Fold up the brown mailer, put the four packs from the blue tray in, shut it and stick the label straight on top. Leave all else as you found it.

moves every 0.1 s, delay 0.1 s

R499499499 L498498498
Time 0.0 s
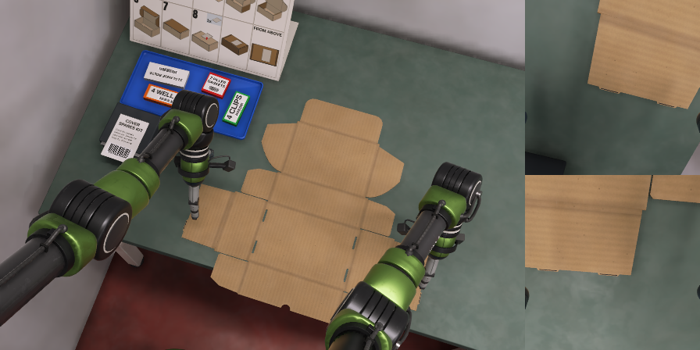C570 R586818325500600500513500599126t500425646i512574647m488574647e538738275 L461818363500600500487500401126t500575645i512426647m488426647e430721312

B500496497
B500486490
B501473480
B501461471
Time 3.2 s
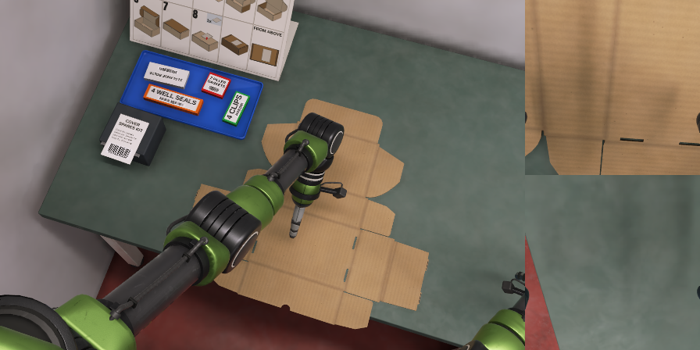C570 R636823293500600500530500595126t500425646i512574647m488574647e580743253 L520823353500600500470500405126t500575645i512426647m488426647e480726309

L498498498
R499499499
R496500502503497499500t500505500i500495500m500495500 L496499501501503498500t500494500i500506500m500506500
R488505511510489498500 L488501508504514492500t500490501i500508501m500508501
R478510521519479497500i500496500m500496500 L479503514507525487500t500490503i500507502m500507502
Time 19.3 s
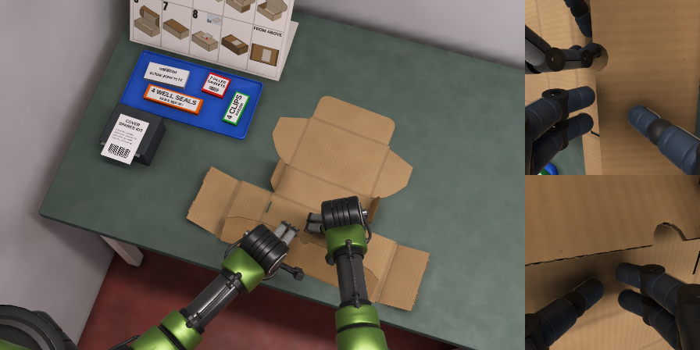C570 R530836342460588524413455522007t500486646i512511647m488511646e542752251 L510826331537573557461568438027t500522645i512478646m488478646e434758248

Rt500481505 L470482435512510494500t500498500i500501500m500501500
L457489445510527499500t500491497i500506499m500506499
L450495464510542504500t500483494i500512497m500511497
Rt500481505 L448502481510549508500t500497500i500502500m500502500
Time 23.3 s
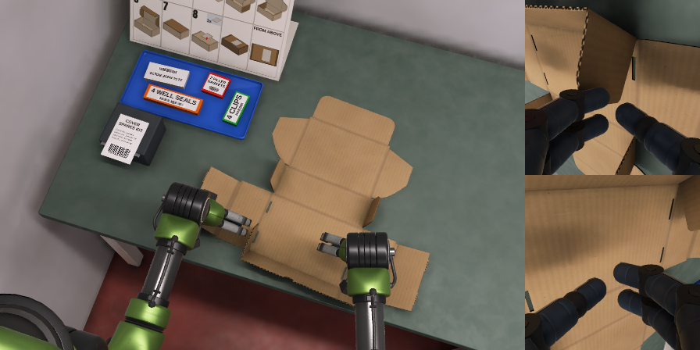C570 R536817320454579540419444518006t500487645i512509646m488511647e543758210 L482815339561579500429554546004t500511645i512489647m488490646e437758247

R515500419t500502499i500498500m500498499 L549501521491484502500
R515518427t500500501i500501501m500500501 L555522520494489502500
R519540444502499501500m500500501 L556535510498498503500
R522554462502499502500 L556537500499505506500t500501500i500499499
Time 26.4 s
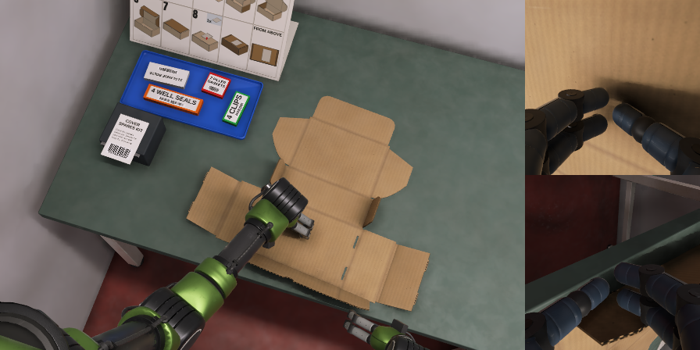C570 R551833291447571547423436510004t500489646i512510647m488510647e531754194 L519837342546589492420545539003t500509644i512489647m488489646e457753276

R516494560500496513500 Lt500522506
R498493566497497513500m500500499
R479494560493498510500 Lt500523506
R464496545489500506500
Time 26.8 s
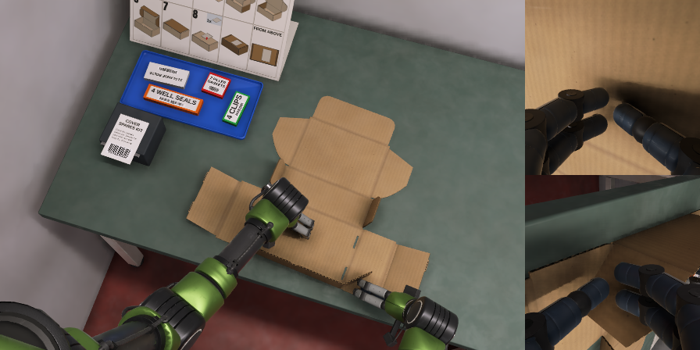C570 R552831311436564543433426509003t500489646i512510647m488508646e541758214 L519837342545589492419545539004t500510644i512489647m488489646e457753276

R458499526487501501500 Lt500524506
R458502509487501497500
R463504497488501493500i500503501 Lt500525506
R468506490491501491500
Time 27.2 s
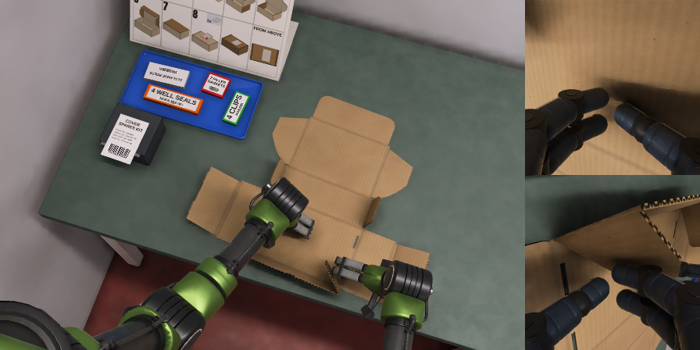C570 R539831316437570534432429520003t500489646i512508646m488510646e544758219 L519837342545589491420545539004t500510645i512489647m488489646e457753276

R477506489494501492500i500503501
R486505492i500503501 Lt500526506
R504498499500500498500
R524489507504500500500 Lt500527507
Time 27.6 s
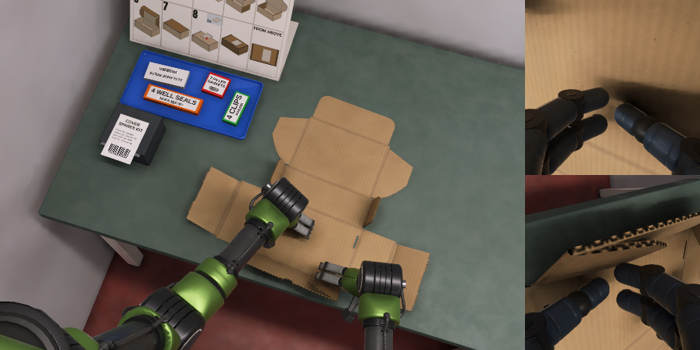C570 R534833313443576531427436524004t500489646i512511647m488510646e543758217 L519837342546589491420545539004t500510645i512489647m488489646e457753276

R541477503508500498500
R549466489511501492500
R545457475510502486500i500499500 Lt500527506
R532449470508503481500 Lt500528506
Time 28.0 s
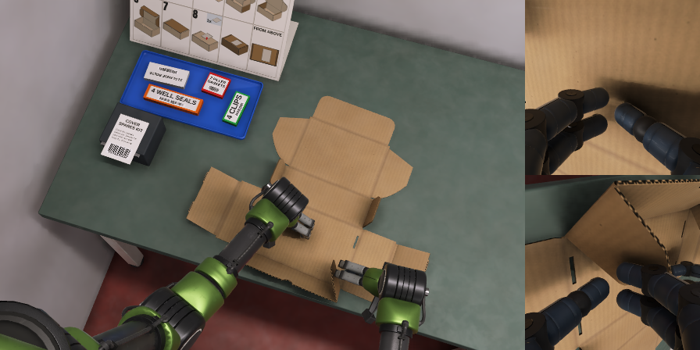C570 R548823312448576539423438518005t500489646i512512647m488510646e541758211 L519837342546589491420545539004t500510645i512489647m488489646e457753276

R509456472506512486500t500497500i500501500m500503501
R482474475507528498500 Lt500528506
R462495477508541511500t500495500i500505500m500505501 Lt500528506
R452507478508549518500m500504500 Lt500529506
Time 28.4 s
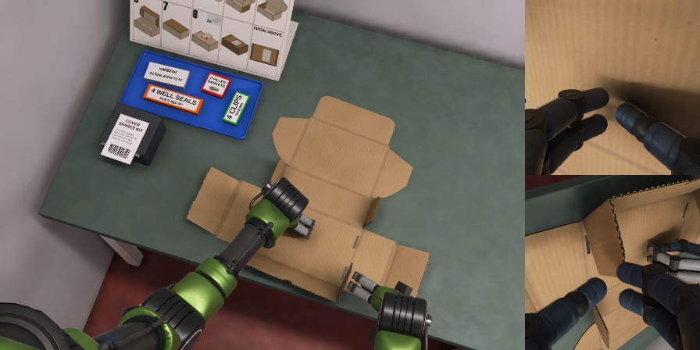C570 R547813303465576556425442533010t500486646i512513647m488513647e539754193 L519837342546589491420545539005t500511645i512489647m488489646e457753276

R449513482507550521500t500494500i500506500m500506500
R448518487505551522500
R448524494504551522500t500495500i500505500m500505500
R449530503502552521500t500496500i500504500m500505500 Lt500529505
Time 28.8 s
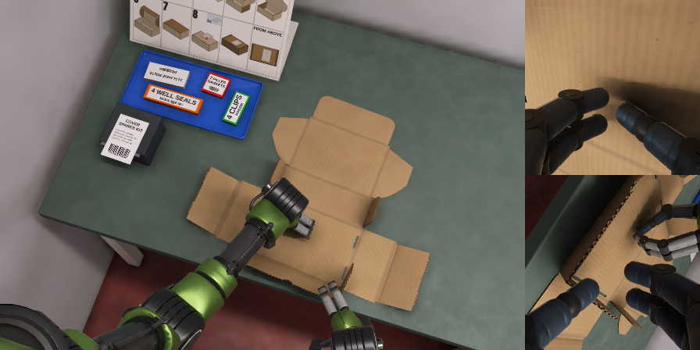C570 R531817298488565575469426559021t500480646i512519647m488518647e551752185 L519837342546589492420545539005t500511646i512489647m488489646e457753276

R457530514502547518500
R476522525502532512500
R495510531
R507497532
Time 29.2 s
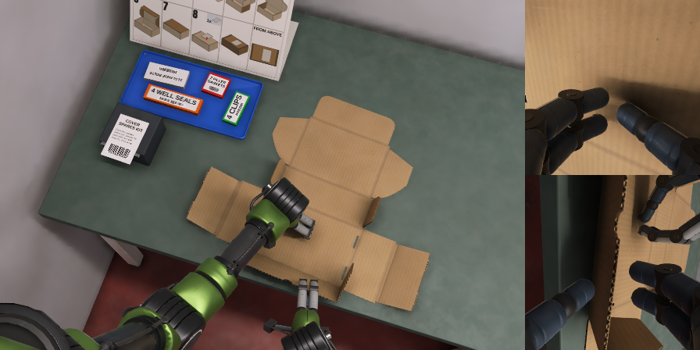C570 R522825304511562577507422562027t500477646i512521647m488522647e554755197 L519837342546589491420545539006t500512645i512489647m488489646e457753276

R511490531
R511489529499500501500
R510492526 Lt500529505
R506496518 Lt500529505
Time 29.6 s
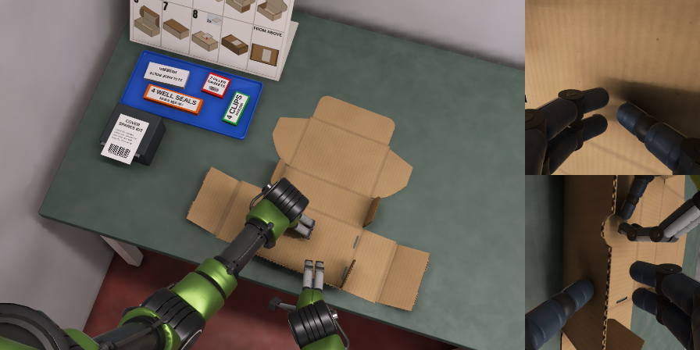C570 R525822314510563577509422562028t500476646i512521647m488522647e549756202 L520837342546589492420545539006t500512645i512489647m488489646e457753276

R500499504t500501499
R492502485501500499500
R487495472502500499500
R487474470 Lt500530506
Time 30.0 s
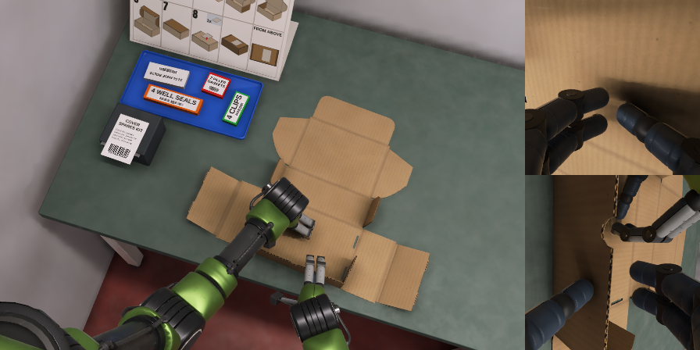C570 R524821311511563577508422562028t500477645i512521647m488522647e550756201 L519837342546589491420545539006t500512645i512489647m488489646e457753276

R500456481501496497500t500499500i500501499
R526456499501486490500
R551469517499476482500i500502500m500501500
R563484533496468476500
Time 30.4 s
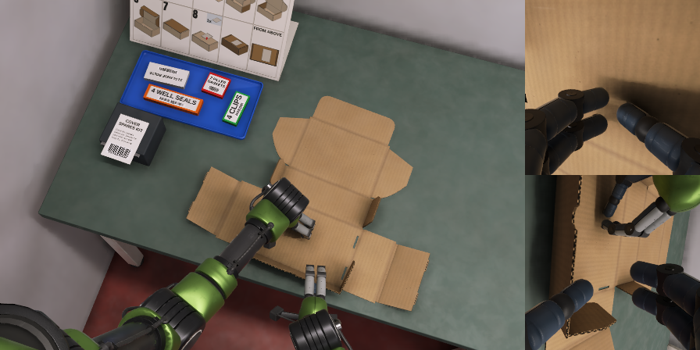C570 R529808308506561579494421561029t500476645i512522646m488522647e551754194 L520837342546589492420545539006t500512645i512489647m488489646e457753276

R563495546492465474500t500499500
R557504557488463474500i500501500m500501499
R551511566484462475500t500498501i500501500m500501500
R545514572479461476500t500499500i500501500
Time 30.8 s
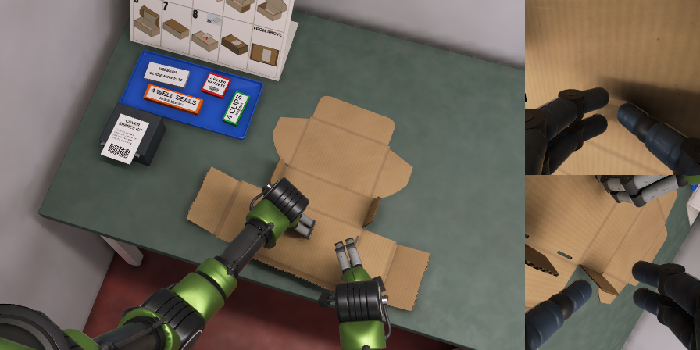C570 R548808325492569572448435556031t500475645i512524647m488523647e543757209 L520837342546589492420545539006t500512645i512489647m488489646e457753276

R541515575474460479500t500499500i500501500m500502500
R538513575470459482500i500501500
R533510568469462486500
R523504546477474491500
